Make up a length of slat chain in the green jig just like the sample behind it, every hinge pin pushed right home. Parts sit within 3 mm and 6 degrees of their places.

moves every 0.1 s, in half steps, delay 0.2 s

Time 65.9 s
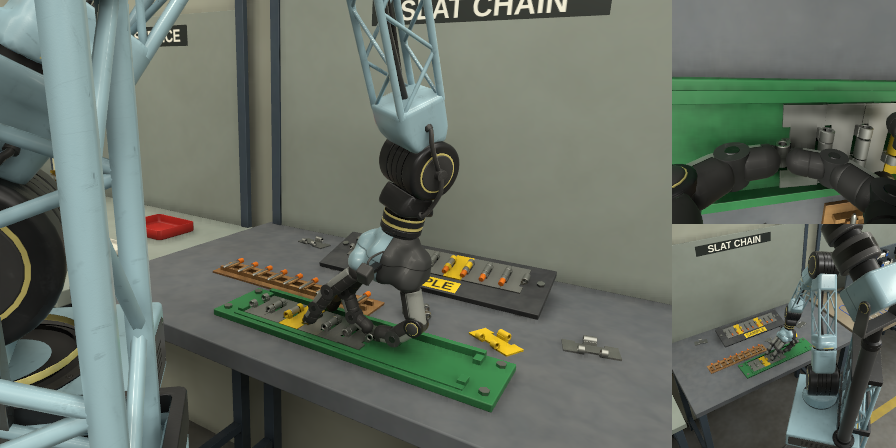C516 R518594427482598511417479552004t500485659i530596676m500512661r470595677e492427372

Rt500508495i500499500m500486492
Rt500499500i500501500m500499500
Ri500501500m500501500
Rt500499500
Rt500498500i500499500m500502500
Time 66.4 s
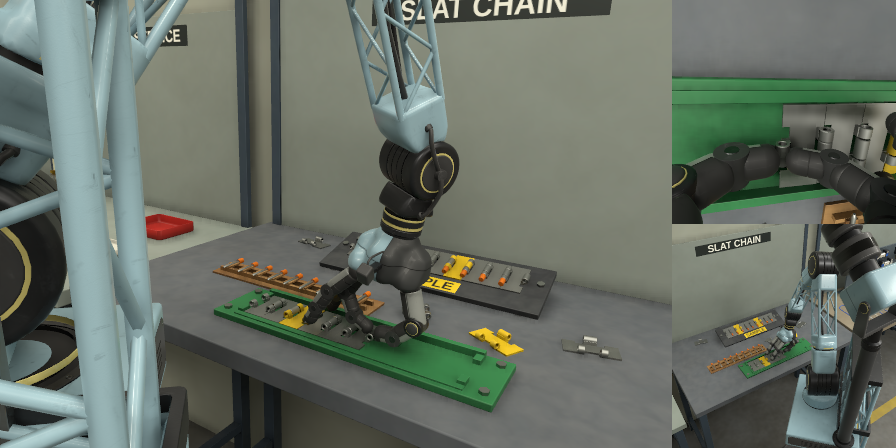C516 R517594427482598511417479552004t500484659i530596676m500512661r470595677e491427372

Rm500502500
Rt500495500i500508496m500505500r500509496
Rt500496499i500517491m500505499r500517491
Ri500522486r500517490
Ri500518487r500515490
Rm500501500r500513490
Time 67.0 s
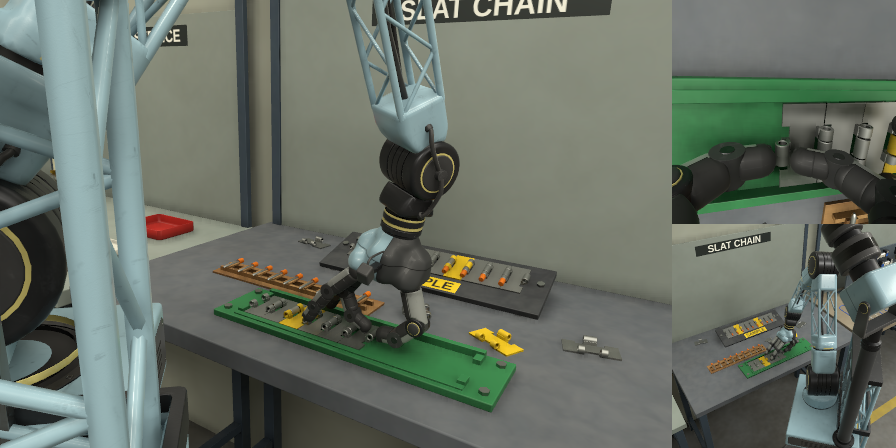C516 R518594427482598511418478552012t500481659i530603673m500516660r470602673e491427372

Ri500508493r500512490
Ri500508493r500509493
hold
R500490500i500507494
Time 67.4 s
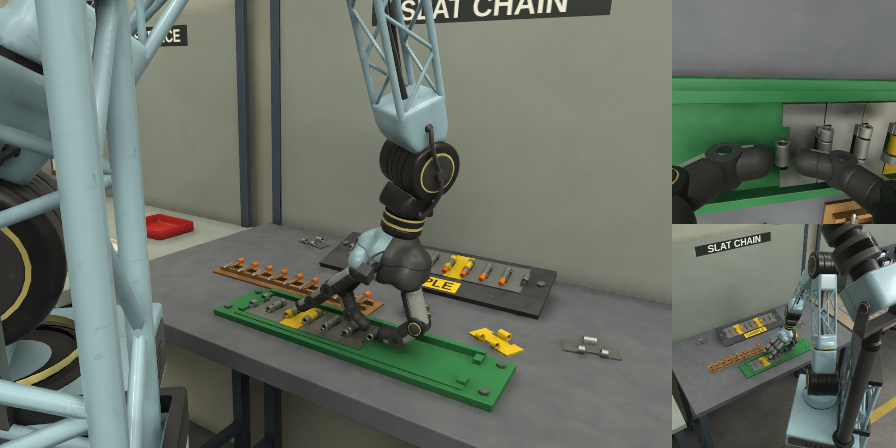C516 R518594427482598511418478552015t500479658i530616664m500518660r470619661e492427372

R502476501i500507494
R516464502500494500500
R541462505500488500500
R566468510498472503500
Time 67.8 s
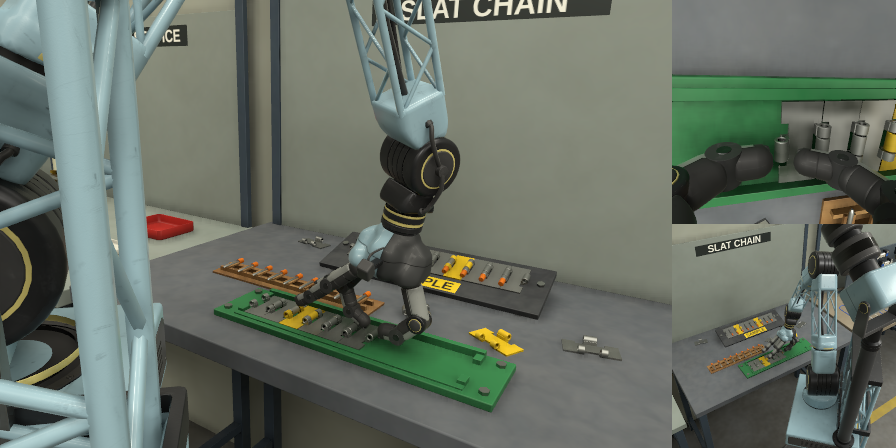C516 R518591427482598511418479552016t500479658i530620661m500518660r470625657e490426371

R586478514497450505500
R593490517494436505500
R596498517492430504500
R594500516490428503500
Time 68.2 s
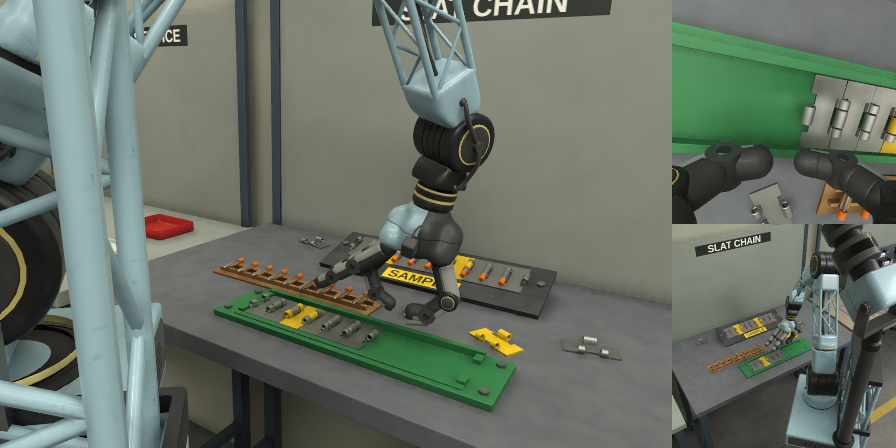C516 R530585429478597506409477534016t500479658i530624657m500518660r470624657e494428371

R593502517490428503500
R593504517492430501500
R592506516491434499500
R583510515492446497500
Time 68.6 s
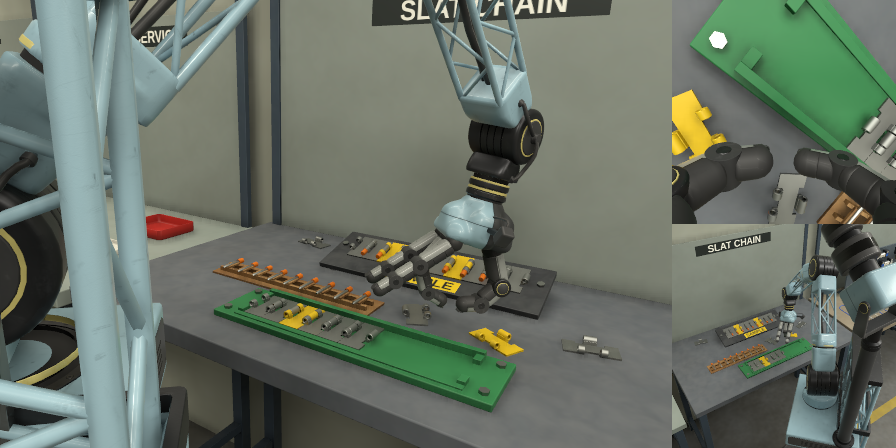C516 R550584432476596488405474485016t500479658i530624657m500518660r470624657e508440376

R571516514495468497500
R550520509498486499500
R527524504
R509520501
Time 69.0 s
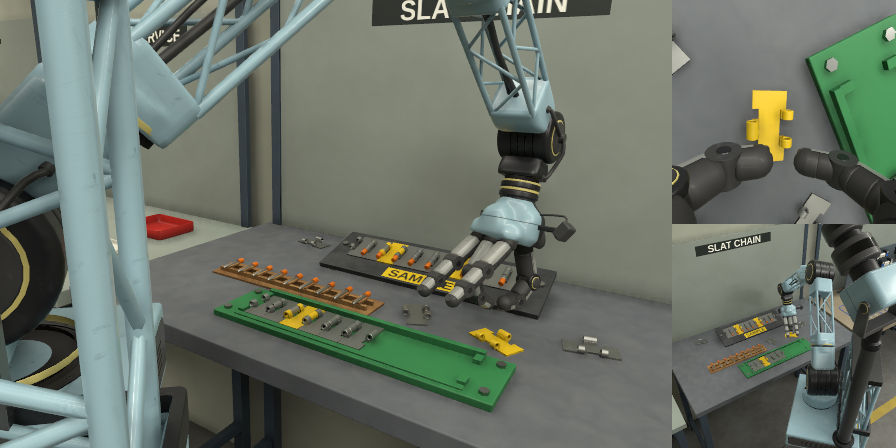C516 R568586435483596476417473452016t500479658i530624657m500518660r470624657e517451383

R500510500500500497500
hold
hold
hold
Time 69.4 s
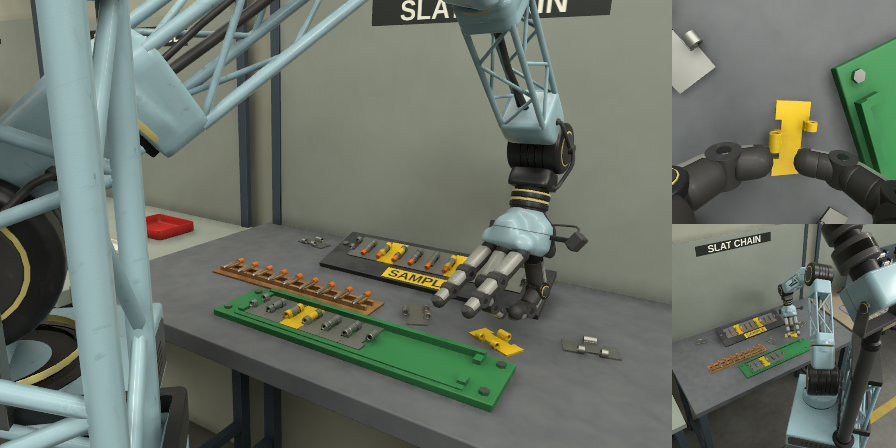C516 R572590436483595475418473450016t500479658i530624657m500518660r470624657e520454384

R500516500
R499532502
R497536500
R497528500
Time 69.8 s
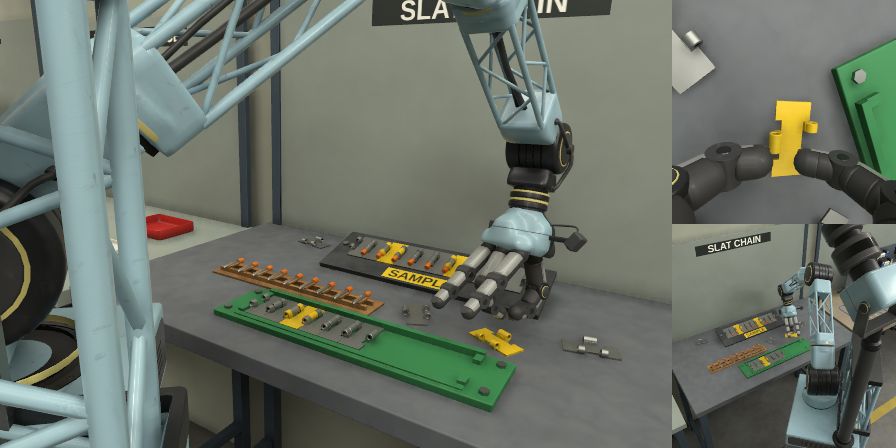C516 R572591435484596475418473450016t500479658i530624657m500518660r470624657e520455384

R498516499
hold
hold
hold
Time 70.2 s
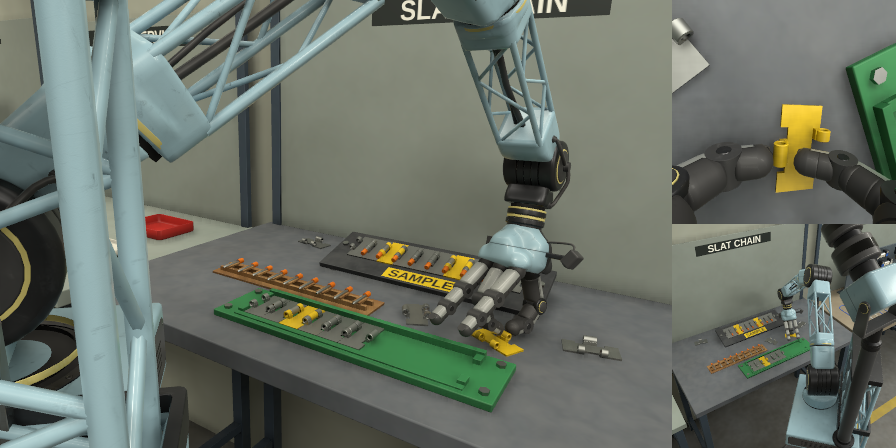C516 R571597435484596475418473450016t500479658i530624657m500518660r470624657e522458386

hold
Rt500502500m500499500
Rt500505500m500495500
hold
Rt500505500m500495500
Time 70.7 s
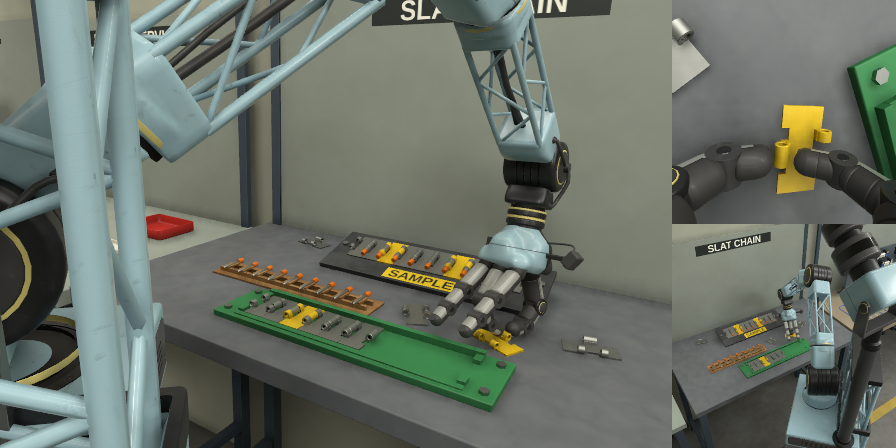C516 R571597435484596475418473450015t500479658i530624657m500518660r470624657e522458386

Rt500504500m500495500
Rt500504500m500495500
Rt500499500m500499500
Rt500504497i500499501m500491495r500498501
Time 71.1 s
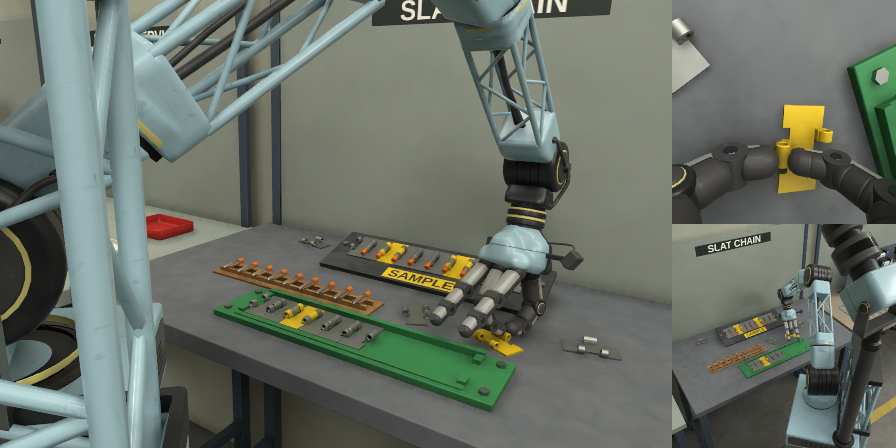C516 R571597435484596475418473450005t500484658i530624657m500512660r470624657e522458386

R500502500t500510493i500495504m500482488r500495504
Rt500515490i500491507m500476483r500492507
Ri500491507r500492506
Rt500516490i500492506m500475483r500494504
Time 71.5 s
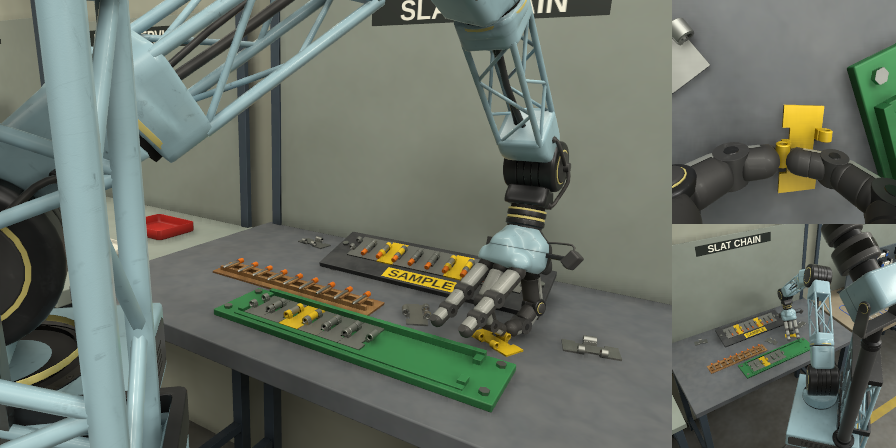C516 R571597435484596475418473450004t500484658i530623659m500512660r470620661e522458386

Ri500492506r500494504
Ri500492505r500493505
Ri500492505r500492505
R500498500i500492505r500494503
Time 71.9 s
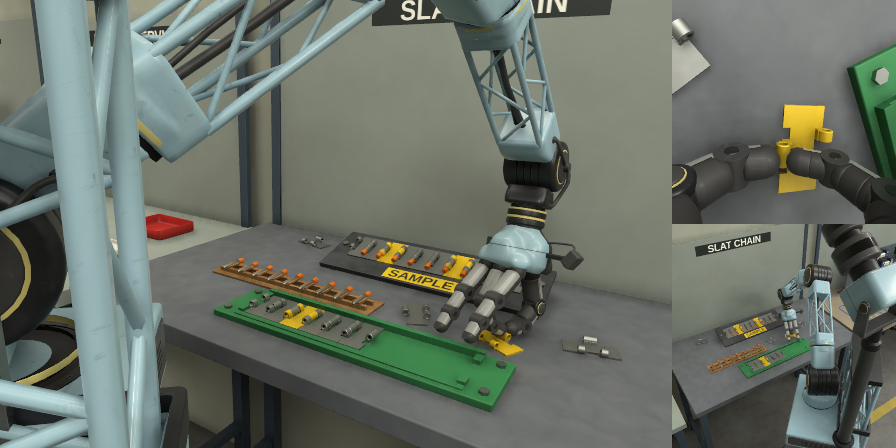C516 R572597435484596475418473450004t500485658i530613667m500512660r470611668e522458386

R497482500i500492505r500499500
R496464499i500493504r500498501
R480450493501510498500i500496502r500495503
R462448485500524500500
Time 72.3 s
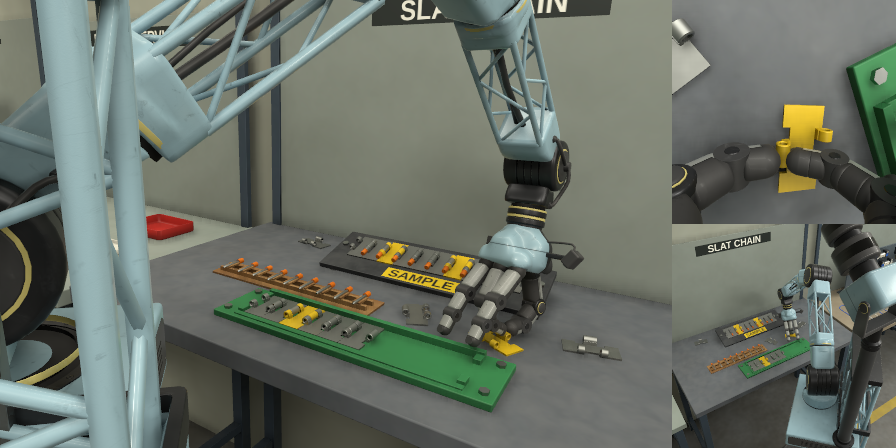C516 R571596436484596475418473450004t500485658i530603673m500512661r470603672e522457385

R436458476500548500500i500498501r500496502
R419472469500570500500
R408486464502582501500
R405494464502584501500i500498500r500499500
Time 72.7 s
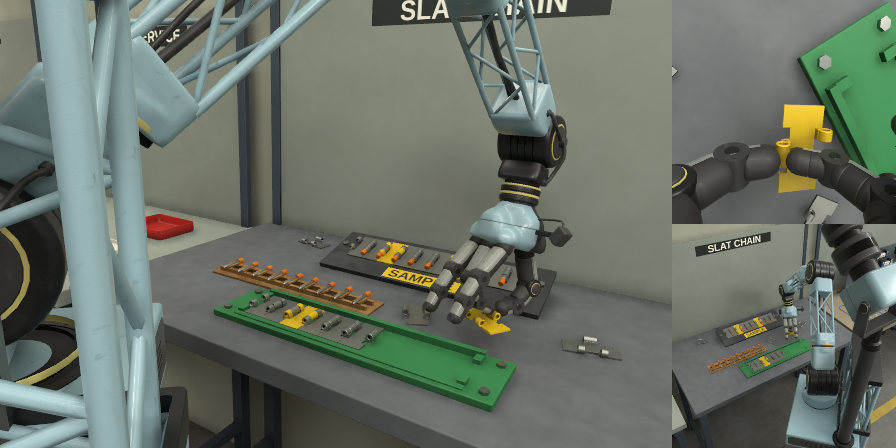C516 R563586433481596479410474466004t500485658i530599675m500512661r470599675e515447381

R402498465500584503500
R405502464500578503500
R416506467499556502500i500498501r500497501
R430512475499532502500
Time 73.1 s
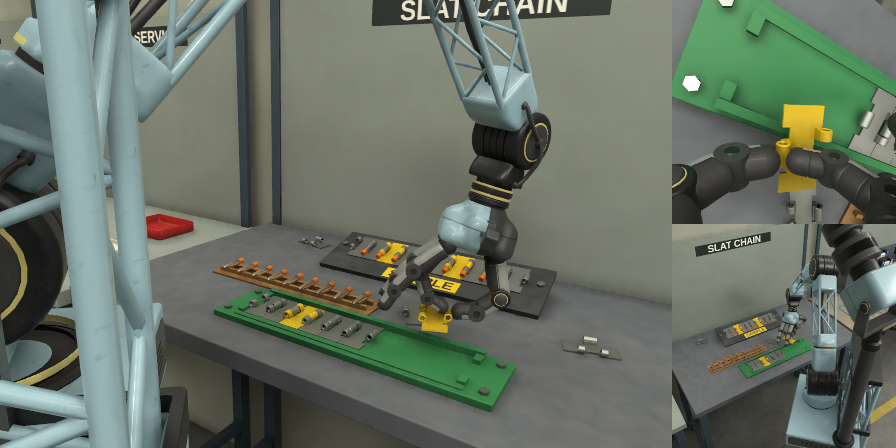C516 R543584426473596494406475524004t500485659i530596676m500512661r470598675e503435374

R454516485500514503500
R477518491
R493512495
hold
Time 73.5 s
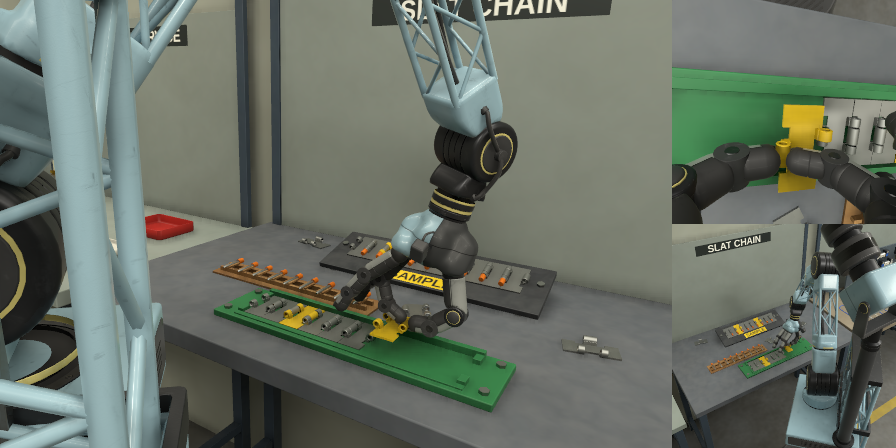C516 R529587420472596502417474550004t500485659i530595676m500512661r470595676e496429370

hold
hold
R501508498
R501516498498500499500
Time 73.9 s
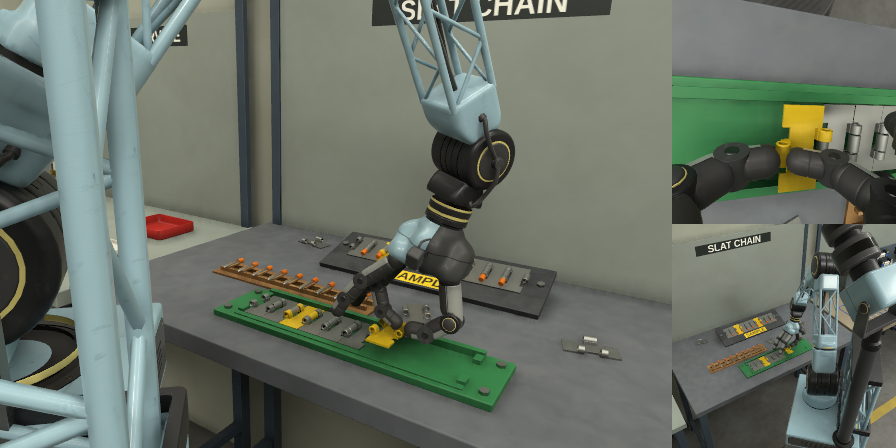C516 R528588420471596503417474549004t500485659i530594677m500512661r470595676e496430370

R502518501
R500516503
R498512503
R494510505
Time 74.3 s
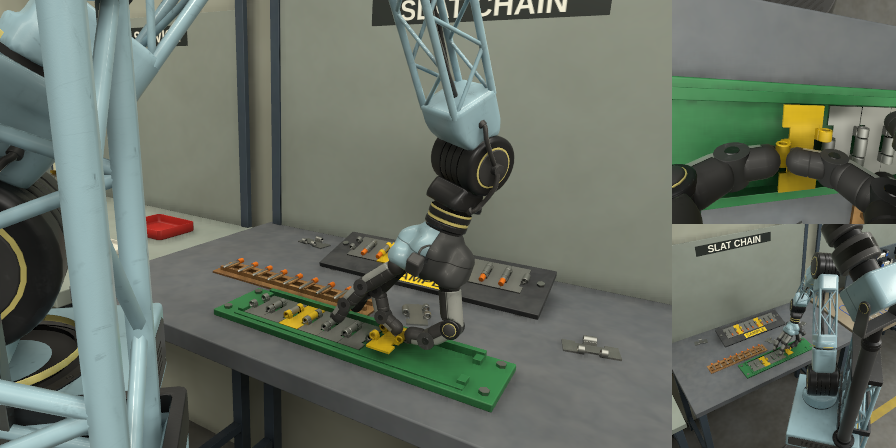C516 R528591420472596502417474550004t500485659i530594677m500512661r470595676e498431372

R490506507
R488502506
R492500504
R495500504
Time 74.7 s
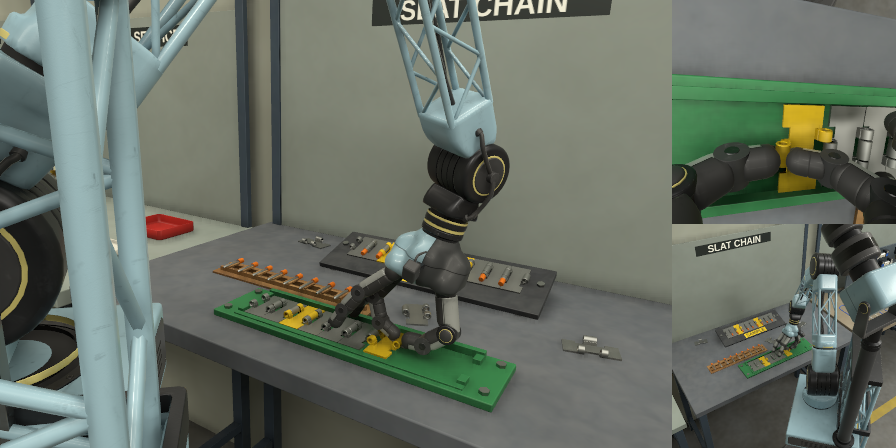C516 R527593421472596502417475550004t500485659i530594677m500512661r470595676e499432373

hold
hold
hold
Rt500508495m500486492
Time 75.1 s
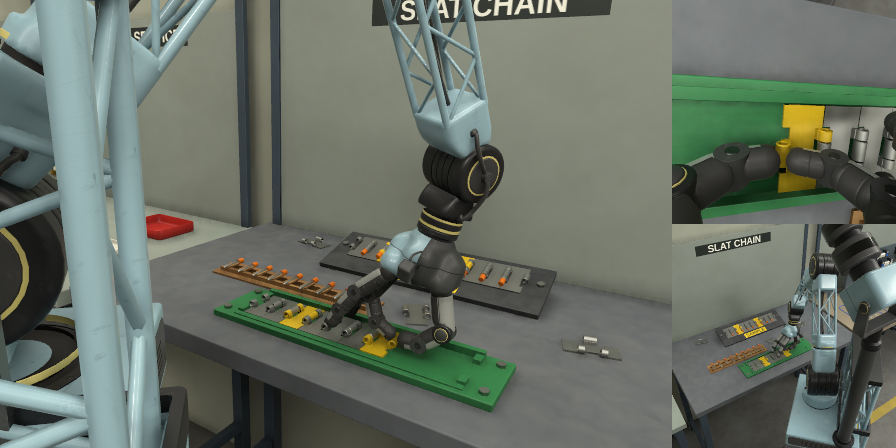C516 R526594422472596502417475550004t500485659i530594677m500512661r470595676e499432373

Rt500499500m500499500
Rm500501500
Rt500499500
Rt500499500m500502500
Rt500498500m500502500
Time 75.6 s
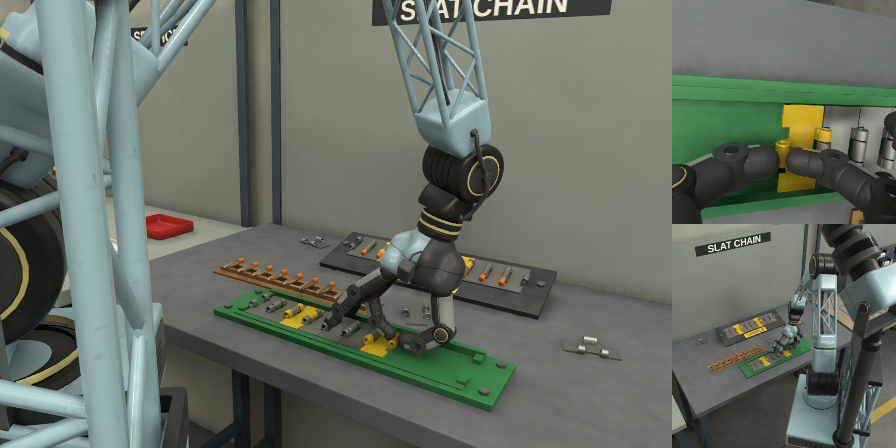C516 R526594422472596502417475550004t500484659i530594677m500512661r470595676e499432373

Rt500495500i500514493m500505500r500513493
Rt500493500i500520489m500508500r500520489
Rt500490500i500520488m500511500r500522486
Rt500489501i500516489m500512500r500517488
Rt500488500i500512490m500512499r500511491
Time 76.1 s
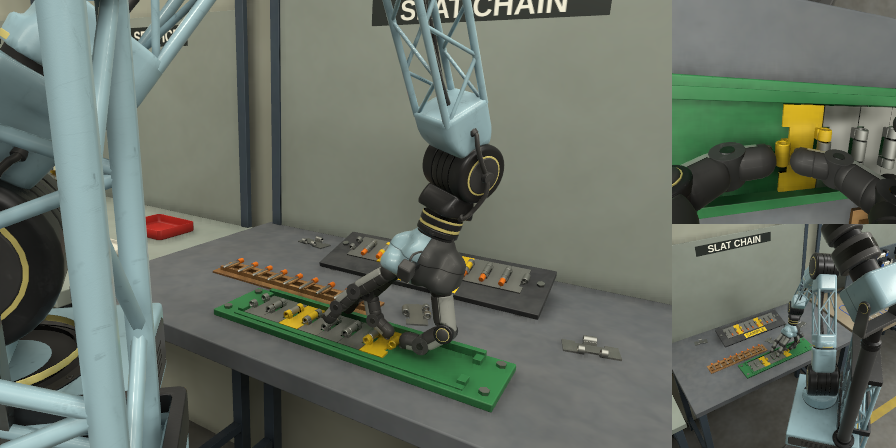C516 R526593422472596502417475550013t500480658i530605672m500516661r470605671e499432373

Ri500509493r500508494
Rt500494500
Ri500503497
Rt500499499
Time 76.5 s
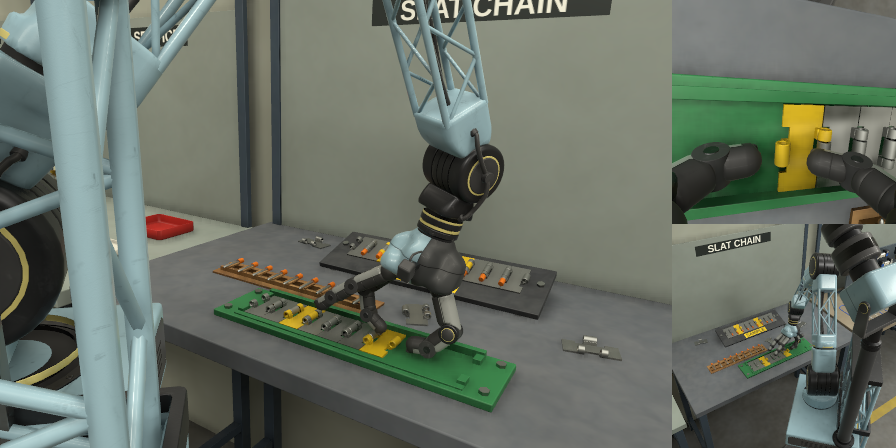C516 R526594422472596502417475550038t500469658i530621660m500530660r470622659e499432373

hold
R499490502i500505496
R498472503i500505496
R493460524
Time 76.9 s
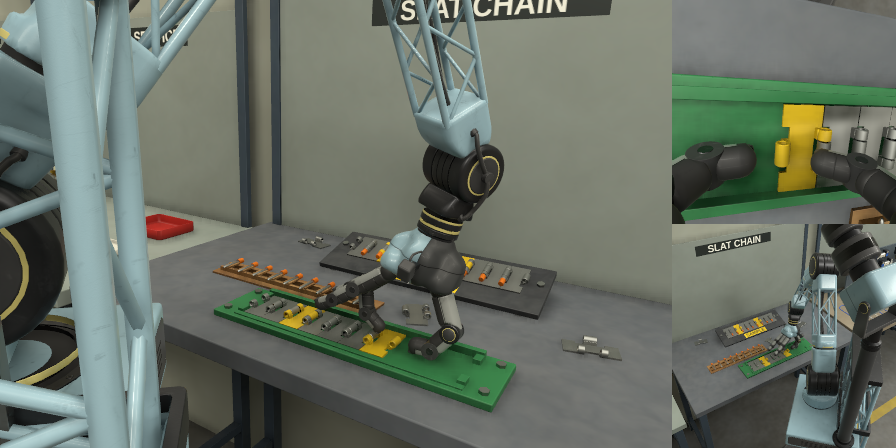C516 R526594422472596502417475550042t500466658i530620661m500532660r470625657e499432373

R482460556
R473470589500502500500
R468482610500504497500
R464492619501504496500
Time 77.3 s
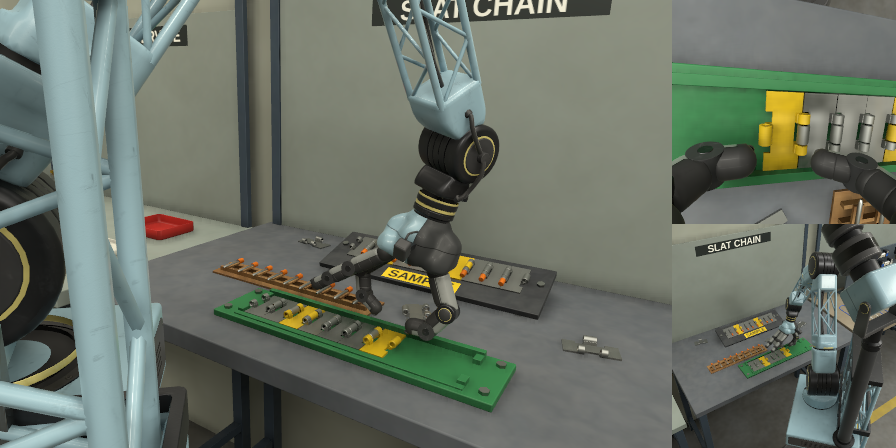C516 R524587427472596502417475550042t500466657i530624657m500532660r470624657e494429374

R462498623502506494500
R463500621502508494500
R463498621501508491500
R463498621501506491500
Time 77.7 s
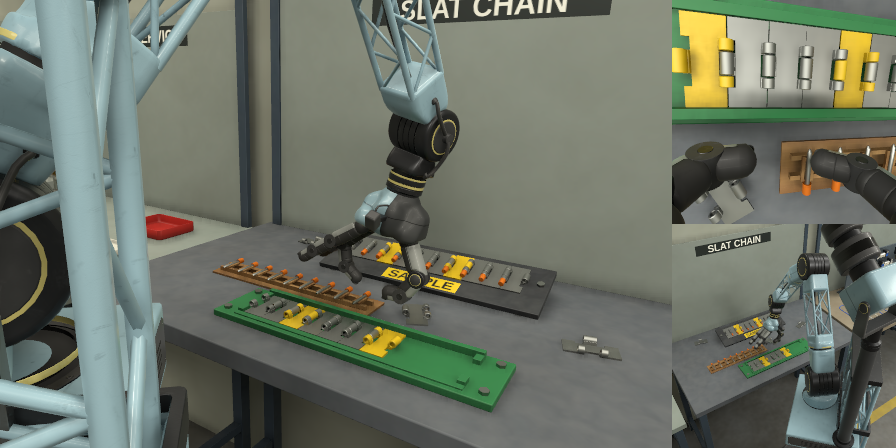C516 R517584451475597503418477552042t500466657i530625657m500532660r470624657e491431385

R463500621503506492500
R465500622502508494500
R463500621502508494500
R463500621501508491500
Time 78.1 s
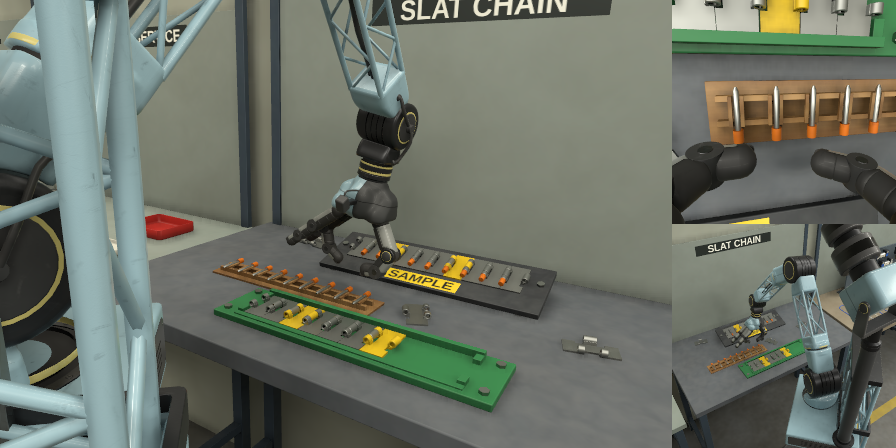C516 R509584477480598504420482557042t500466657i530625657m500532660r470624657e486436399

R463500621501506491500
R463500621501506491500
R465500622503508492500
R465498622503508492500
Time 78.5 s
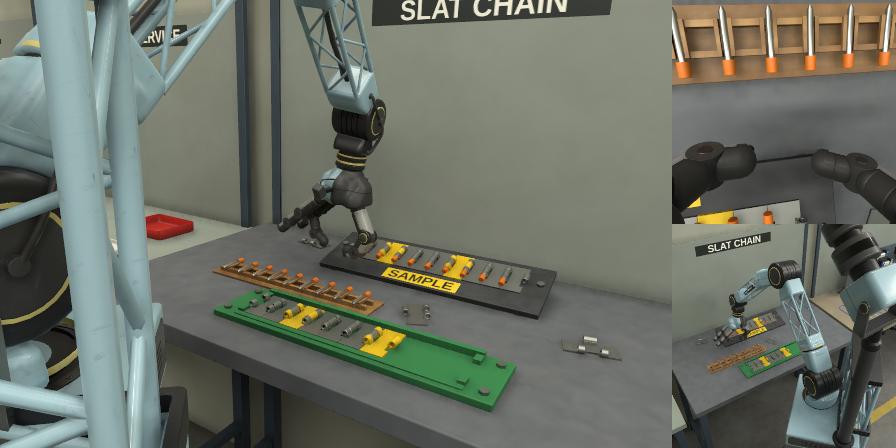C516 R501584503486599505422486561042t500466657i530625657m500532660r470624657e480443415

R464500619500506493500
R464502619500506493500
R464504619
R469508608502502497500
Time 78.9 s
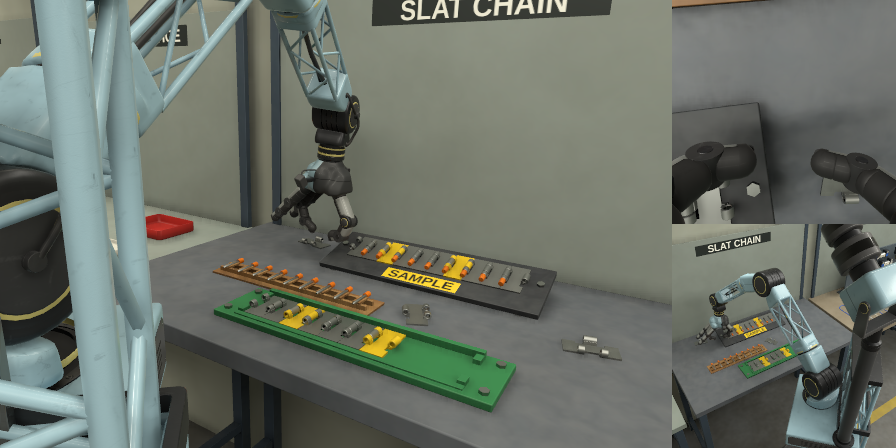C516 R493584529491599505425490565042t500466657i530625657m500532660r470624657e473454431

R475516590502502497500
R482522563
R491526533
R499522509
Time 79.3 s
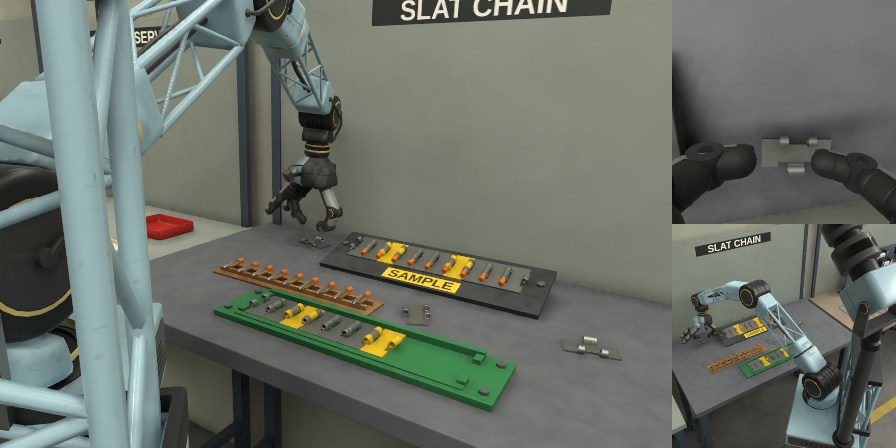C516 R486586552494600505426492567042t500466657i530625657m500532660r470624657e467470445

hold
R501502498
hold
R500500500
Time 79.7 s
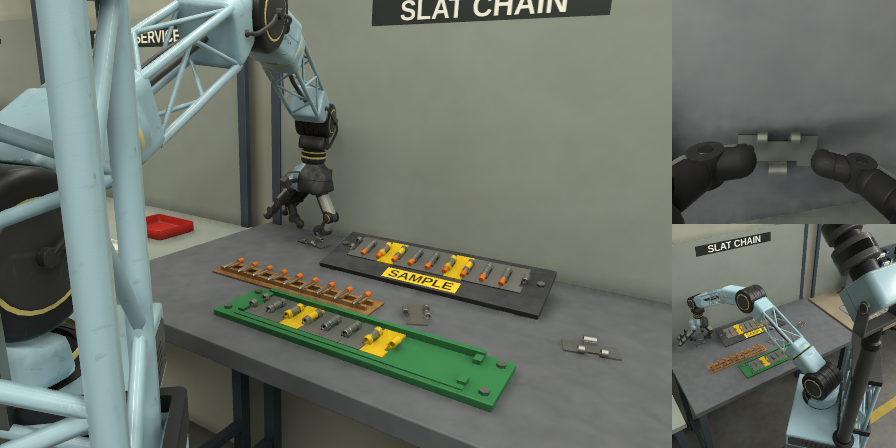C516 R484590556494600505427492567042t500466657i530625657m500532660r470624657e466475448

R500508500
R500522500
R501536498
R503536500
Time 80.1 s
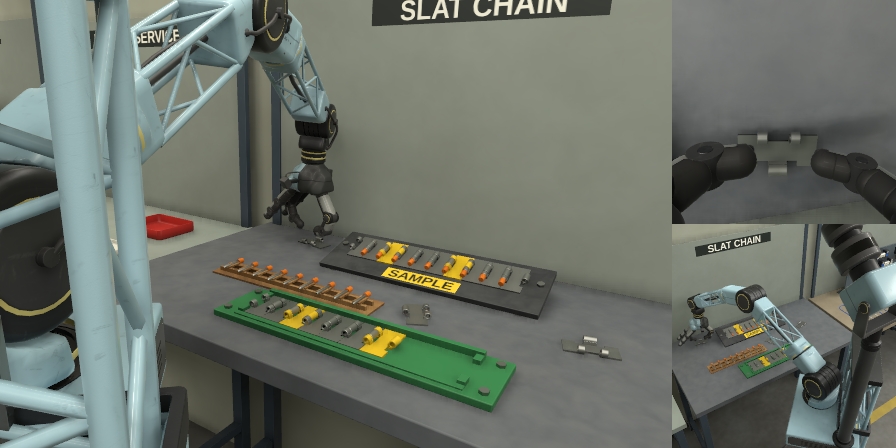C516 R484591556494600506426492567042t500466657i530625657m500532660r470624657e466475448

R501524498
R500510500
hold
hold
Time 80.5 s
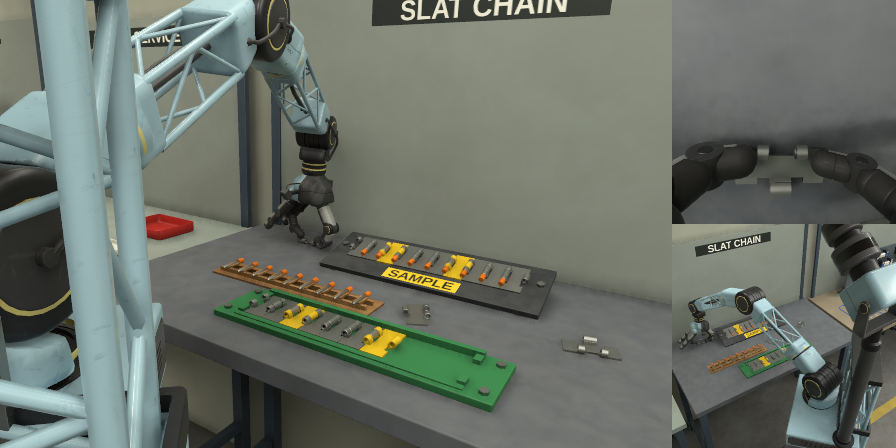C516 R485597556494600506426492567042t500466657i530625657m500532660r470624657e467478450

R500500500
Rt500503500m500499500
Rt500506500m500495500
hold
Rt500500501m500499500
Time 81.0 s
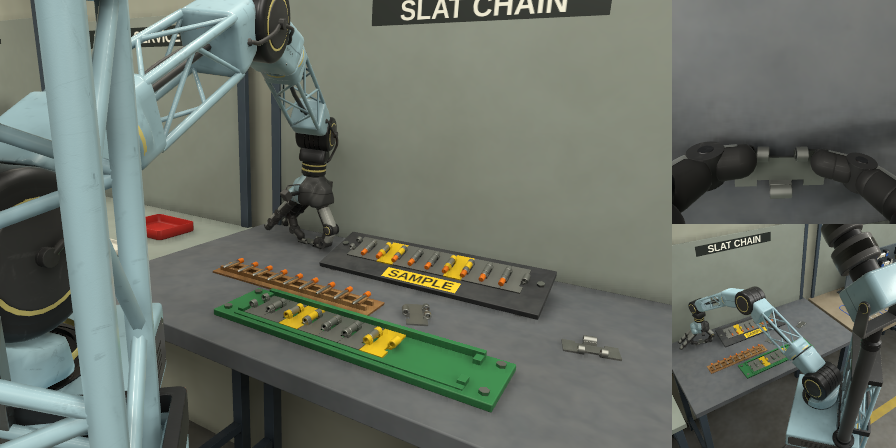C516 R485598556494600506426492567041t500467657i530625657m500531660r470624657e467478450

Rt500504498i500498502m500491496r500498501
Rt500510495i500495505m500482491r500495504
Rt500515493i500492506m500475488r500492507
Ri500492507m500478490r500492506
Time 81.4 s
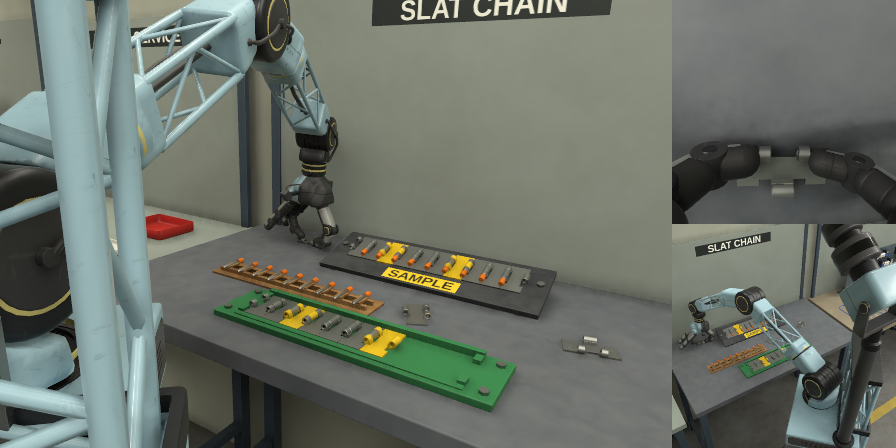C516 R485598556494600506427492567036t500469658i530624657m500528659r470623659e467478450

Rt500516493i500492506m500476489r500492506
Ri500492506r500491507
Ri500492506r500496503
R500500500i500497502
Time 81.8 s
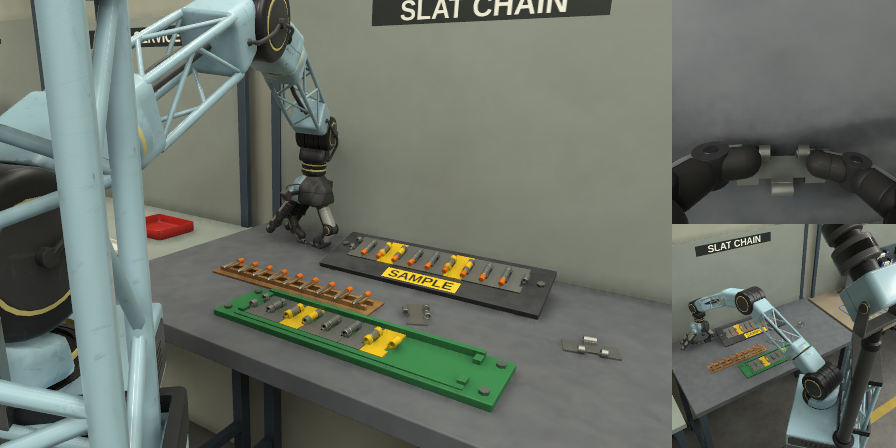C516 R485597556494600506427492567034t500470658i530615666m500528659r470610668e467478450

R500484500
R500464497
R503442490i500499500r500499500
R507432476500504500500i500497501
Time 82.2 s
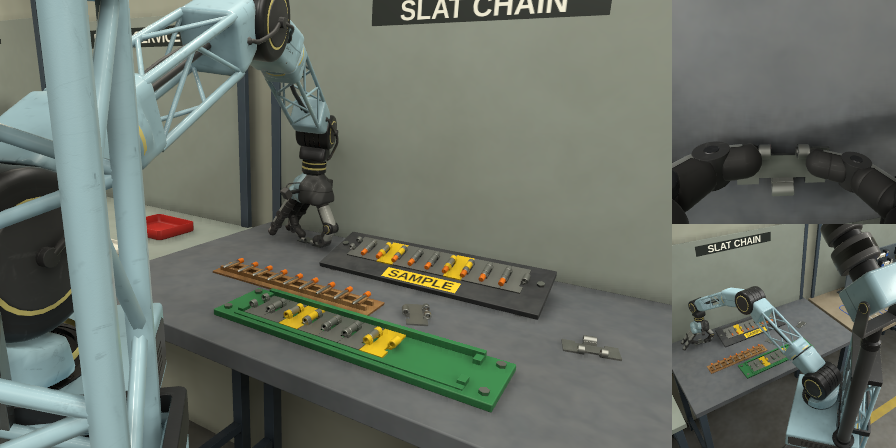C516 R485595556494600506426492567034t500470658i530608670m500528659r470609670e467478450

R514438456500508500500i500496502e495434462
R520452433500512500500i500494503r500496502e496426453
R527468411500520500500i500493504r500493504
R533482396499528502500
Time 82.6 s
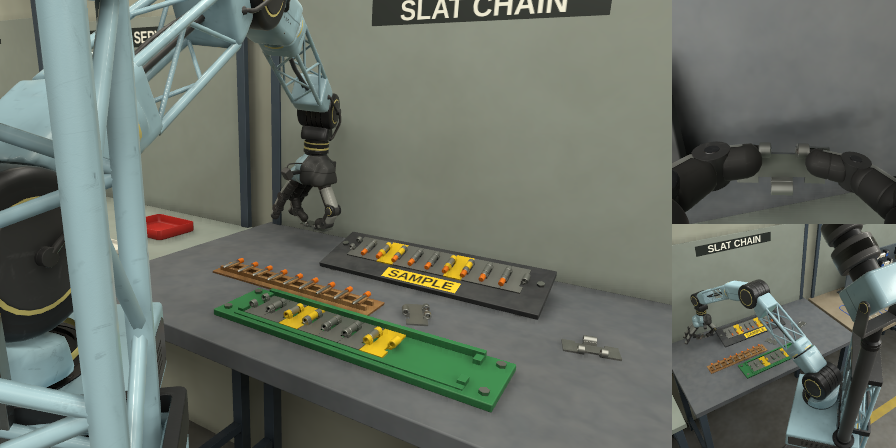C516 R487583549494600507429491570034t500470658i530605672m500527659r470607670e466467444

R537492386499534502500t500516492i500495502r500494503
R535496385497538500500
R532498386498540499500
R532498386498538499500i500498501r500497501
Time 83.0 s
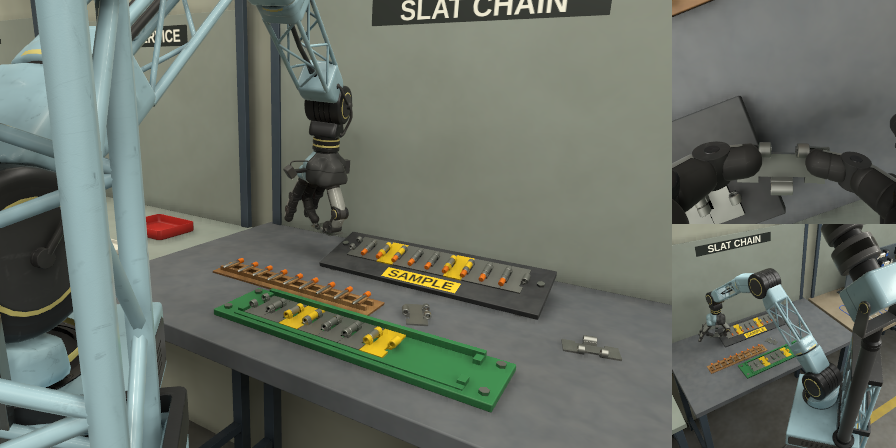C516 R494580527495600508446491584034t500470658i530597675m500527659r470600674e467450430

R535500385499538502500
R537500386499540502500
R537500386497540500500r500498501
R532498386497538500500
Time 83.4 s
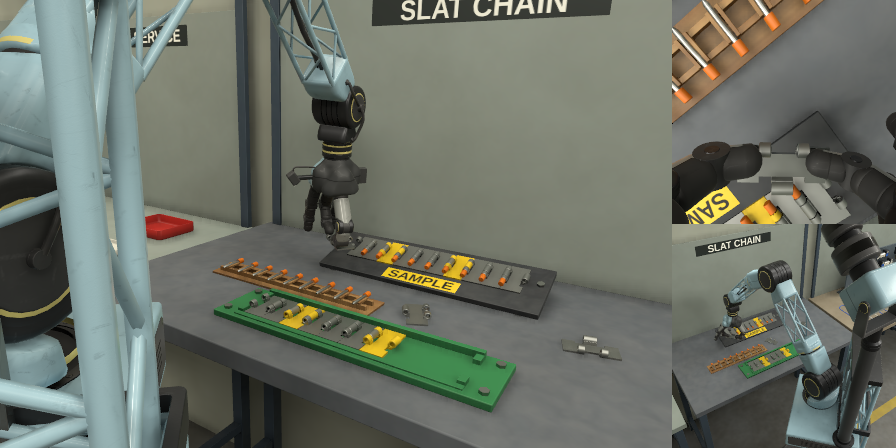C516 R502580503498600509473490596034t500471658i530595676m500527660r470596676e465438417

R534498387498540499500
R535498385498540499500
R534500387497540500500
R534500387497540500500
